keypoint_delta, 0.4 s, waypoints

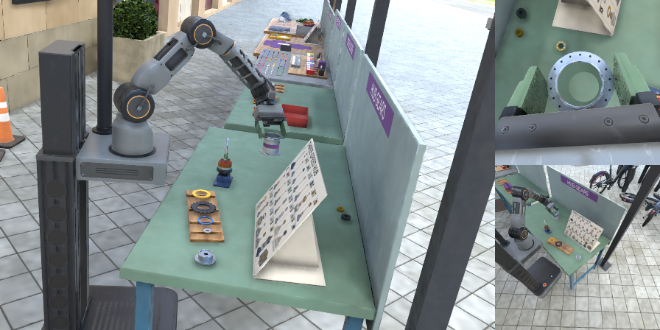R 153 554 1698, 25 61 -75, -95 -1 -32, 79. Base. Camera 1617, 4 37 93, 99 -11 0

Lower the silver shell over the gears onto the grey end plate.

R368444507489500496507500503
